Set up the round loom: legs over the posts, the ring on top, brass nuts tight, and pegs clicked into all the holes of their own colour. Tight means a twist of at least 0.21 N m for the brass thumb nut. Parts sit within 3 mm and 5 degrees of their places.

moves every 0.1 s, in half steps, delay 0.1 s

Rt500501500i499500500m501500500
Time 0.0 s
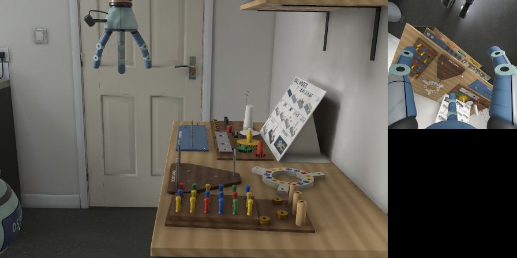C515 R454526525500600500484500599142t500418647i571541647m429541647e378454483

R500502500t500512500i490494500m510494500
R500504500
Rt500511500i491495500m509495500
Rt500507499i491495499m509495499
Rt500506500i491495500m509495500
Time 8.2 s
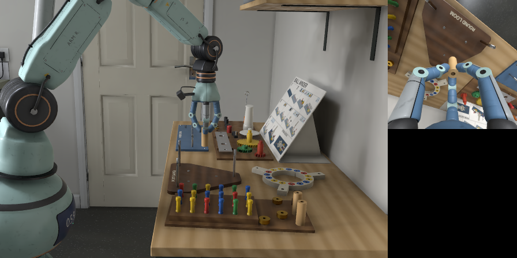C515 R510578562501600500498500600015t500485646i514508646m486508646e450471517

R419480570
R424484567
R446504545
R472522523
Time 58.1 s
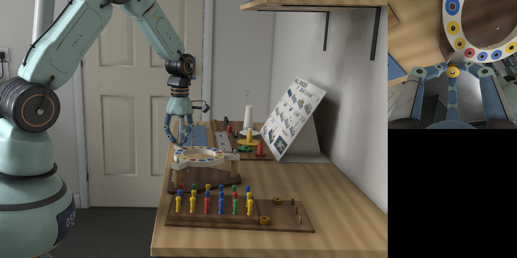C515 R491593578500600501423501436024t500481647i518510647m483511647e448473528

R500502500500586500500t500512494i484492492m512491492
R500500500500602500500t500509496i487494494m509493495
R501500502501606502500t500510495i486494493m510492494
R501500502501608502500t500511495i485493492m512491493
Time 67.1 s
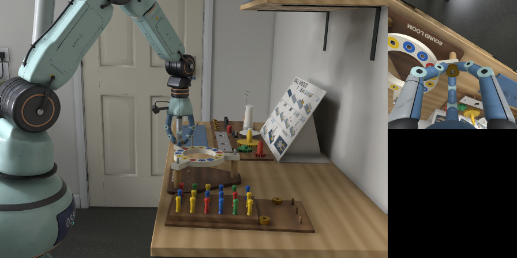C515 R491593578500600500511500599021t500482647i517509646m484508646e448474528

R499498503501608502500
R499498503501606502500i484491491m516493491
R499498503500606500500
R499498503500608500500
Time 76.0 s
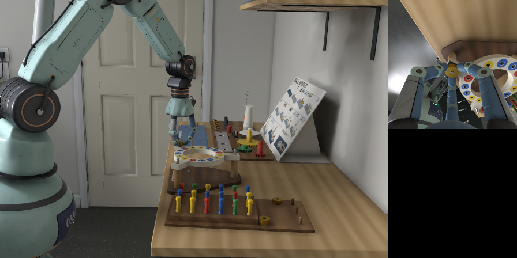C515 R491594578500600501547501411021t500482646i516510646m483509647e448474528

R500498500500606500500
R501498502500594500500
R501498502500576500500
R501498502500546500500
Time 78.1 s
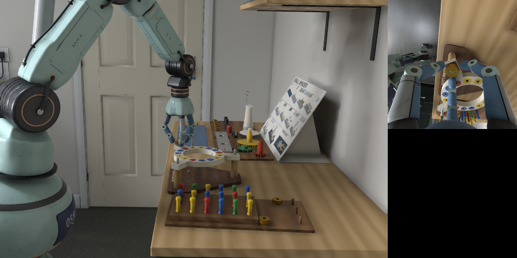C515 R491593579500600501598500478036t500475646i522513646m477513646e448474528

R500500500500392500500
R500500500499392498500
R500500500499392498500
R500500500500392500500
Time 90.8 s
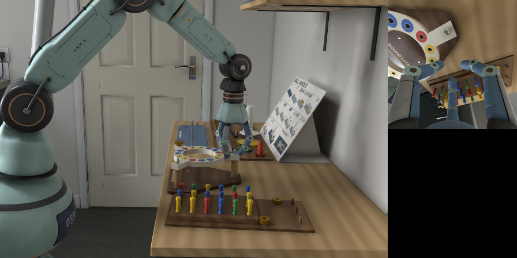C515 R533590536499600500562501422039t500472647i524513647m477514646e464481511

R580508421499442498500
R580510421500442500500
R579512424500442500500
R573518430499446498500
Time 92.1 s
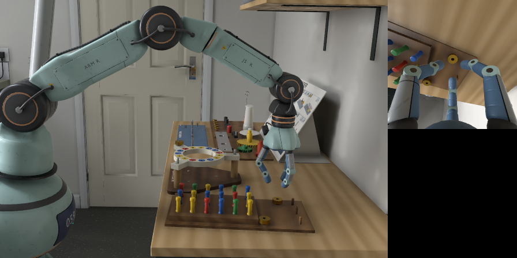C515 R561599508500600500598500481039t500472647i524513647m477514646e482501500

R501518502
R501538502
R500550500
R500554500
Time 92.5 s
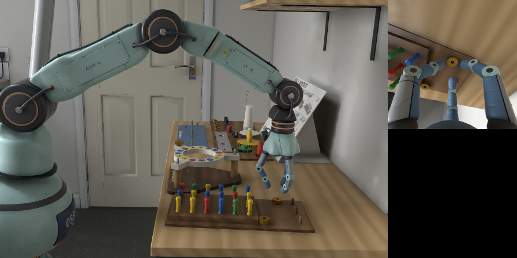C515 R561605508500600500598500481039t500472647i524513647m477514646e483503501

R500546500502500499500
R500532500
R500514500
hold
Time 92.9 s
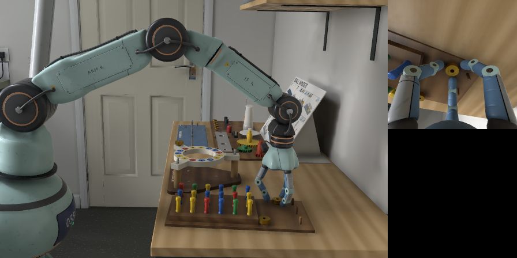C515 R561613508500600501598500481039t500472647i524513647m477514646e486508501

hold
R500502500t500505500i496498500m504497500
hold
R500502500t500505500i496498500
Rt500505500i496498500m504498500
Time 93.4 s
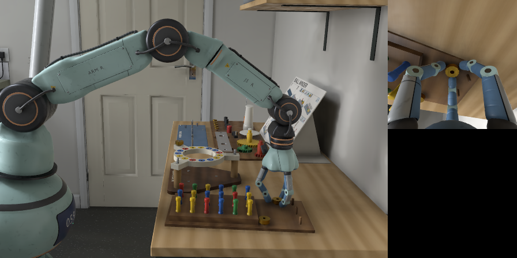C515 R561614508500600501598500481033t500476647i522512647m479512647e486508501

Rt500505500i496498500m504498500
Rt500505500i496498500m504498500
Ri495498500m504497500
R500496500t500504498i496498498m504498498
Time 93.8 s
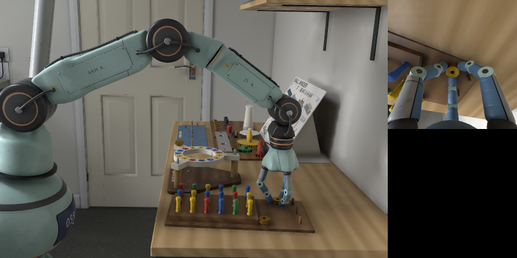C515 R561614509501600501598500481025t500481647i518510647m482510647e486508501

R500476500500498500500t500508496i490494495m510494495
R494452502500492500500t500513494i485491491m516491491
R476438507500468500500t500513494i484490491m516490491
R457436514500440500500
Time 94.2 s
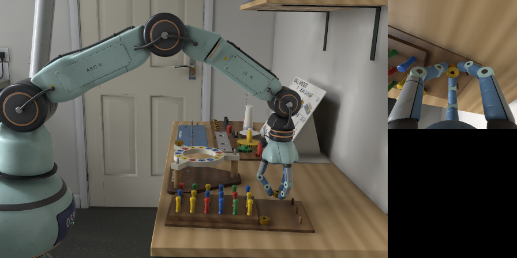C515 R560607509501600501599499487022t500482646i516509646m483510646e484505500

R446452519498422501500i485491492
R439472521498414501500i485492492m516491491
R437482520501412502500
R437484520501412502500
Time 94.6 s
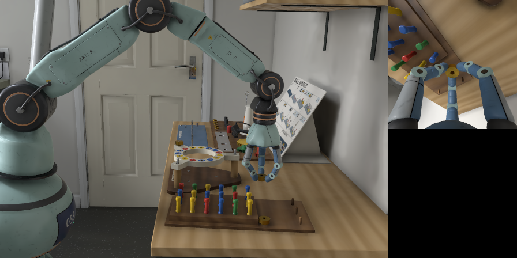C515 R548598513501600500590499544021t500482646i516509646m483510646e475491502

R438484519498412501500
R437482520498410501500
R438482522500412500500
R437484520500412500500
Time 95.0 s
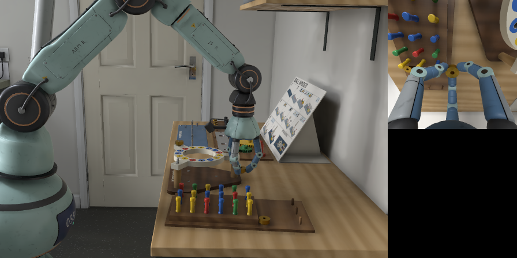C515 R534594518501600500542499591021t500482646i516509646m483510646e466481503

R437484520499410503500
R438484519499412503500
R439484521500412500500
R439484521500410500500
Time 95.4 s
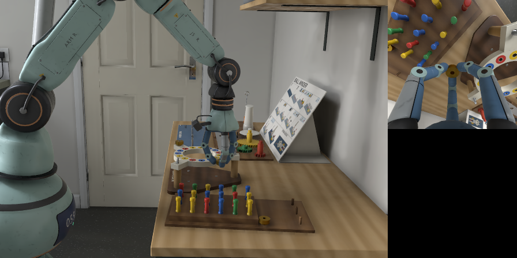C515 R521591522500600500477500597021t500482646i516509646m483510646e457473504

R437484520498410501500
R437484520499412503500
R438482522501412502500
R437482520500410500500
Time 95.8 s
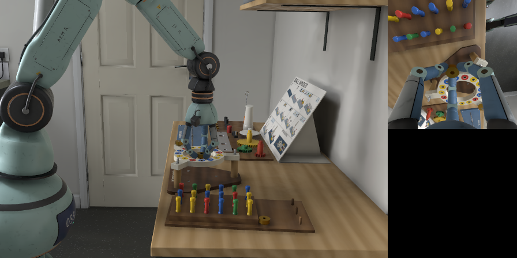C515 R507587527500600500421500561021t500482646i516509646m483510646e447467505

R437484520498410501500
R441488520499416503500
R458506513501440502500
R476524507500464500500
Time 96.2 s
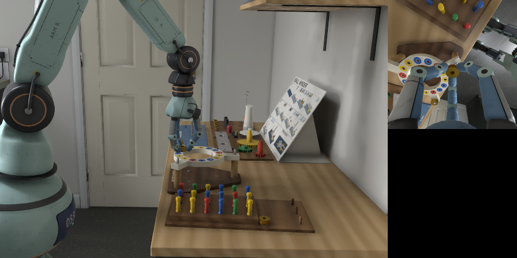C515 R494584531500600500400500502021t500482646i516509646m483510646e438462504

R489520505501482502500
hold
hold
hold
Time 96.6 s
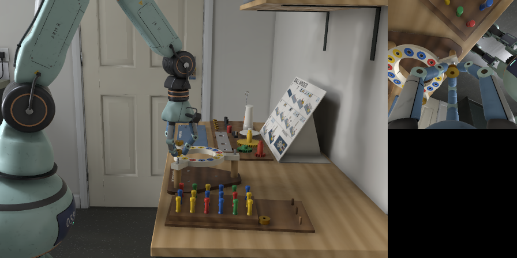C515 R492588532500600500401500490021t500482646i516509646m483510646e438462505

hold
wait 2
R501508497
R499514496502500499500
R499516498
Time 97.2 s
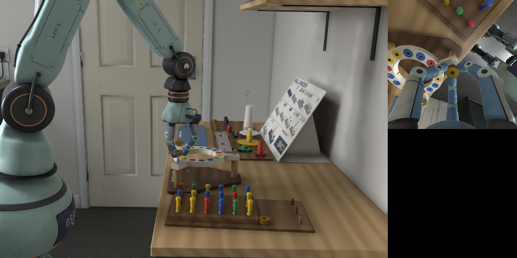C515 R492589532500600501401500490021t500482646i516509646m483510646e438462505

R500516500
R500518500
R500516500
R500508500
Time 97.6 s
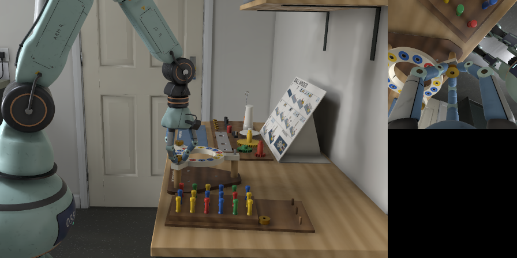C515 R492593532500600501401500490021t500482646i516509646m483510646e441463505

hold
hold
R500504500500532500500
R500504500500564500500
R497502499500586500500
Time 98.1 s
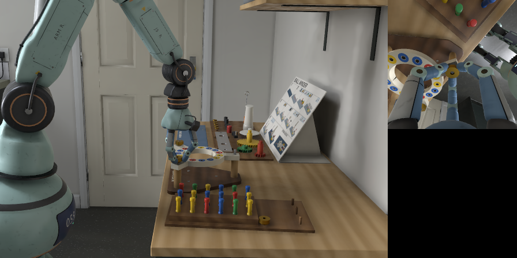C515 R492593532500600501400501499021t500482646i516509646m483510646e441464506

R497502499500598500500
R498504501500606500500i485494493m516490491
R498502501500606500500
R500502500500606500500
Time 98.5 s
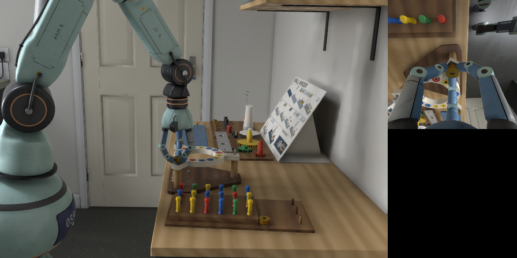C515 R491593532501600501423500564021t500482646i516509646m484510646e441464506

R500502500500604500500
R499502503500606500500
R501502502500606500500
R501502502501606502500
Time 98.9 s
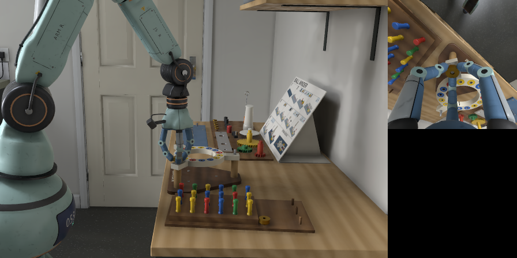C515 R491593532502600500492500600021t500482646i516509646m484510646e441464506

R501502502500604500500
R501502502500606500500
R501502502500606500500
R503502501500604500500
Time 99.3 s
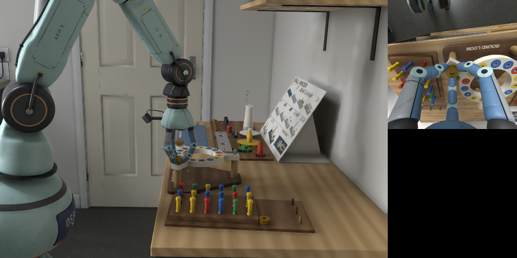C515 R491593532501600499566500575021t500482646i516509646m483510646e441464506

R503502501500604500500
R503502501500604500500
R503502501500604500500
R502502499502606499500
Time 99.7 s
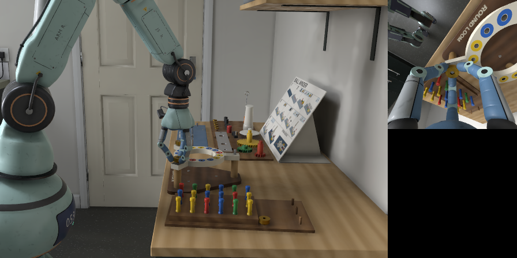C515 R491593532499600499600501506021t500482646i516509646m484510646e442464506

R502502499502606499500
R502502499500606500500
R502502499500606500500
R502502499500606500500
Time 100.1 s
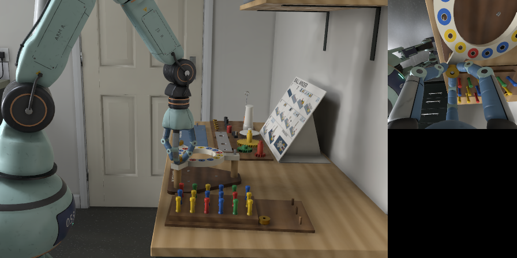C515 R492593532499600500574501433021t500482646i516509646m484510646e442464506

R502502499500606500500
R502502499500604500500
R501502497500604500500
R501502497500606500500
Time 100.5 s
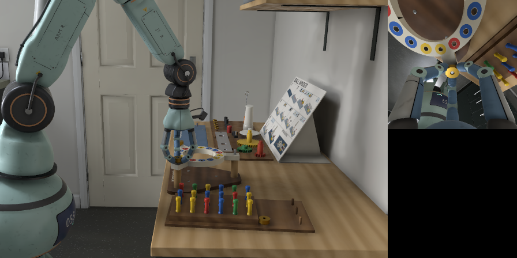C515 R492593532499600501504501400021t500482646i516509646m483510646e442464506

R501502497500604500500
R499500498500592500500
R499500498498576501500
R499502498498544501500
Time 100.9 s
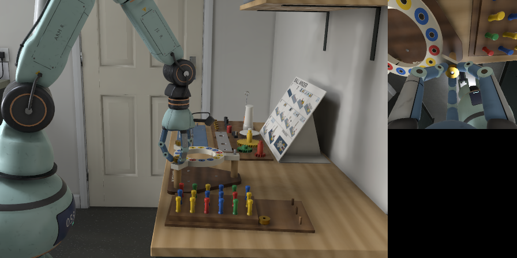C515 R492593532500600502435501424021t500482646i516509646m483510646e442464506

R500502500500516500500
hold
hold
R499500498t500506497i492497497m508495496
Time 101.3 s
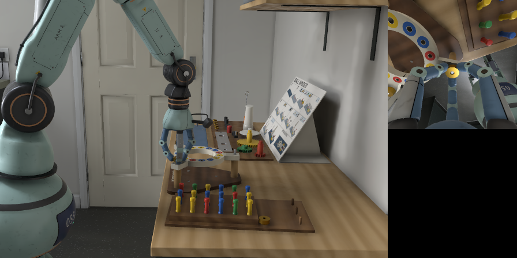C515 R492593532500600502421501439021t500482646i516509646m483510646e442464506

Rt500501500i499500500m501500500
R500498500499494498500t500498500i502501500m498501500
R498496501497484499500t500496500i504502500m497502500
R498498501498460501500t500494500i505503500m496503500
R501500502500436500500t500494499i505503500
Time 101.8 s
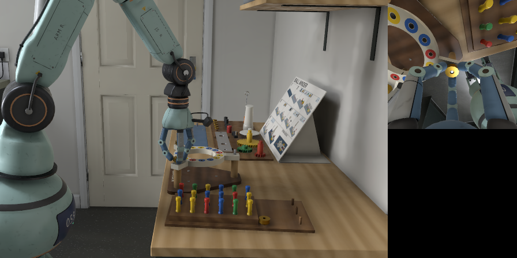C515 R491593532500600500427500432028t500478647i519510646m481511646e441464506

R503500501502414499500t500496500i503502500
R500500500500398500500t500499500
R500500500500394500500
R500500500500394500500
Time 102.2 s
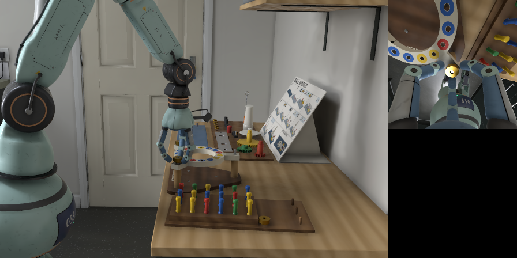C515 R492593532500600500486500401036t500474647i522513646m478513647e441464506

R500500500500394500500
R500500500500392500500
R500500500500394500500
R500500500500394500500
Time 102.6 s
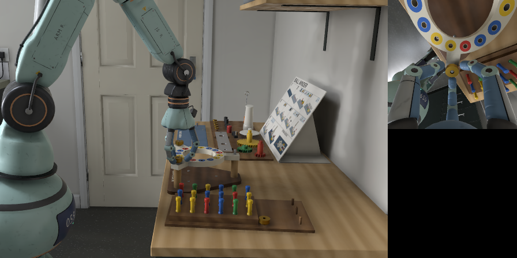C515 R492593532500600500562500421036t500474647i522513646m478513647e441464506

R500500500500392500500
R500500500500394500500
R500500500501394502500
R500500500501394502500
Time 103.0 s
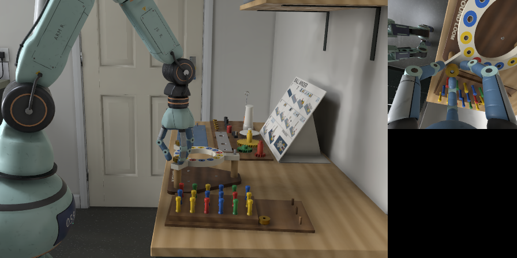C515 R492593532500600500600500490036t500474647i522513646m478513647e441464506

R500500500502392499500
R500500500502394499500
R500500500500394500500
R500500500500394500500
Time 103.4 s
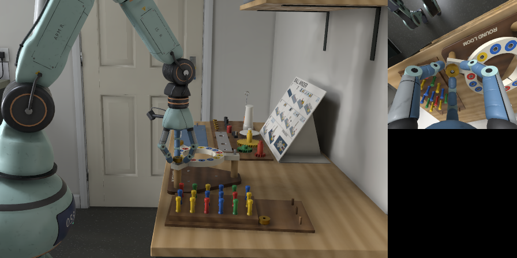C515 R492593532500600501576499565036t500474647i522513646m478513647e441464506

R500500500500394500500
R500500500499394498500
R500500500499392498500
R500500500500392500500
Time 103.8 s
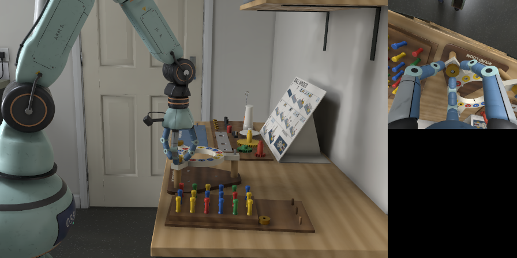C515 R492593532500600501504499600036t500474647i522513646m478513647e441464506

R500500500500394500500
R500500500500394500500
R500500500500394500500
R500500500500394500500
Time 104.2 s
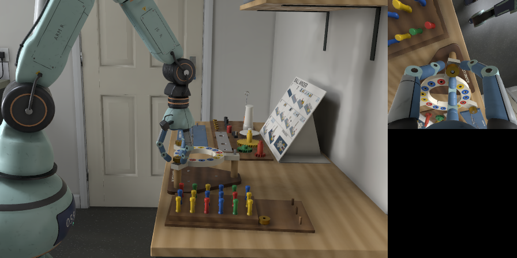C515 R492593532500600500431499572036t500474647i522513646m478513647e441464506

R500500500500394500500
R500500500502396499500
R500500500502406499500
R500500500500426500500
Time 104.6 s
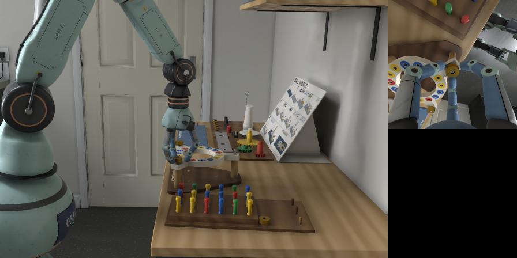C515 R492593532500600501400500501036t500474647i522513646m478513647e441464506

R500500500500458500500
R500500500500484500500
hold
hold
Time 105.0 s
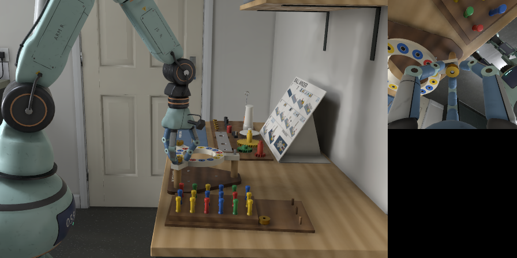C515 R492593532500600501403500474036t500474647i522513646m478513647e441464506

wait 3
Rt500505500i496498500m504497500
R498502501
Rt500505500m504497500
Rt500505500i496498500m505497500
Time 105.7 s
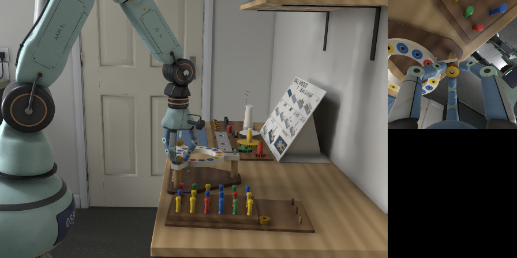C515 R491593532500600501403500474030t500478647i520512646m480511647e441464506

Rt500505500i496498500m505498500
R500500500499506498500t500500499i496498500m502499500
R500500500499532498500t500502499i499499500m502499499
R500500500500562500500t500507497i493496497m508495496
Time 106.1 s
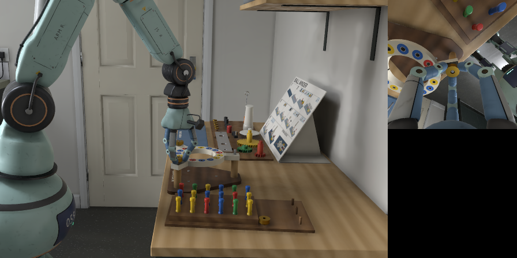C515 R492593532500600500403500476024t500480647i517510647m483510648e441464506

R500500500501586502500t500512496i488494494m513492493
R500500500500600500500
R499500498500606500500t500511495i487494493
R497500499500606500500t500512495i486493493m513491493
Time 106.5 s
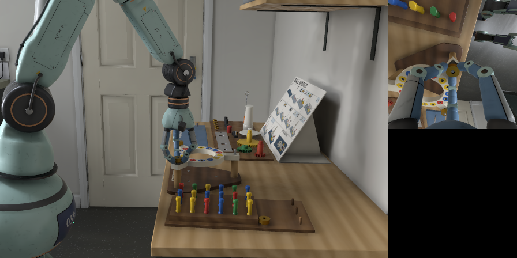C515 R492593532500600500411500545022t500481647i517509647m484509647e441464506

R497500499500608500500t500513494i484492492m515490492
R498500501500608500500t500514494i484492491m516490491
R498500501501608502500m516491491
R498500501501606502500
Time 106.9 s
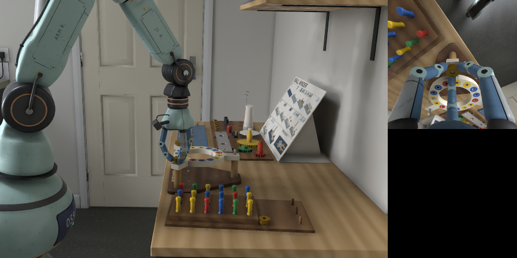C515 R492593532500600500471500596021t500481647i516509646m484508646e441464506

R498500501500608500500
R498498501500608500500
R498498501500608500500
R500500500500608500500i486491492m517492491
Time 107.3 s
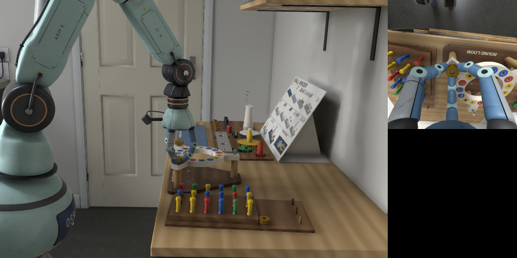C515 R491593532500600500550500587021t500482647i516510646m484508647e441464506

R501498502500608500500
R499498503502608499500
R499500503502608499500
R501498502502608499500
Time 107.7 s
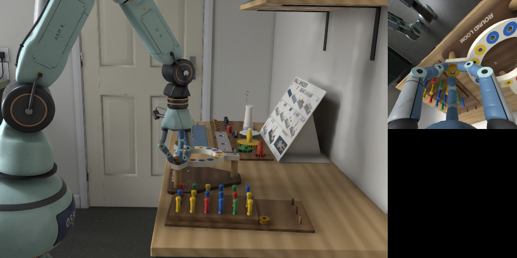C515 R491593532500600500597500523021t500482647i516510646m484509647e441464506

R501498502500608500500
R501498502500608500500
R501498502502608499500
R501498502502608499500
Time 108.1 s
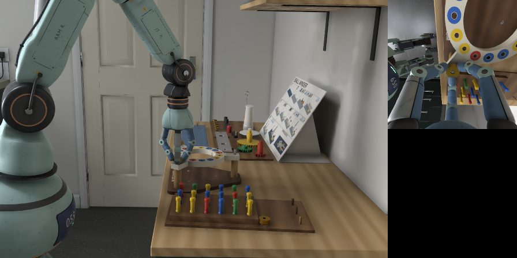C515 R491593532500600500584500445021t500482647i516510646m484509647e442464506

R501498502500608500500
R503498501500608500500t500513494i485490491m517492491
R502498499500606500500
R502498499500608500500
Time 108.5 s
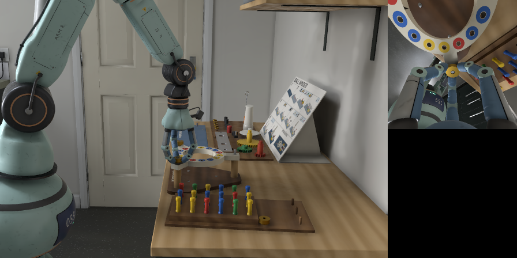C515 R491593532500600500517500401021t500482647i517510646m484509647e442464506

R502498499500608500500
R500498500500604500500
R500498500499594498500
R501498497499576498500
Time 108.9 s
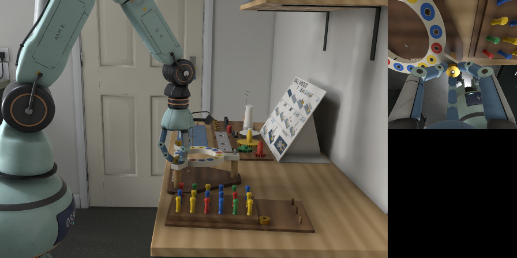C515 R491593532500600501449500414021t500482647i517509646m485509646e442464506

R501498497500546500500
hold
hold
Rt500510496i487493494m512493494
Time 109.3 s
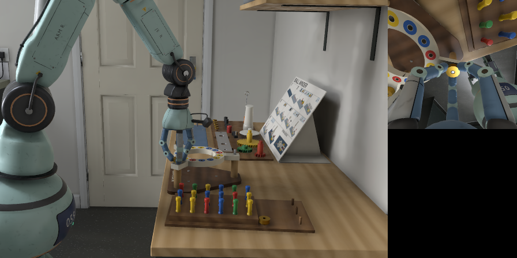C515 R492593532500600501421500438021t500482647i517509646m485509647e442464506

R499496498500494500500t500503498i496498498m504498498
R499496498500468500500t500499500i501500500m499501500
R499498498500438500500t500497500i503501500m497502500
R500498500500414500500t500495500i505502500m497503500
